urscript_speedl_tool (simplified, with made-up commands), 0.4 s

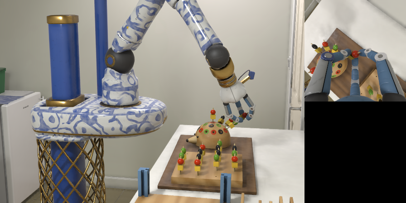R 306 370 1518, 41 85 33, 2 35 -94, 17, tips 0 -20 146, 16 9 146, -10 5 146. Base. Camera 503, 0 20 98, 100 1 0

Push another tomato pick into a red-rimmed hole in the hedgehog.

speedl(in_tool([-0.047, -0.026, 0.046, 0.24, -0.12, -0.18]), a=5)
rq_move(251)
set_thumb([0.000, 0.000, 0.000])
set_index([0.000, 0.000, 0.000])
set_middle([0.000, 0.000, 0.000])
set_base([0.000, 0.000, 0.000])
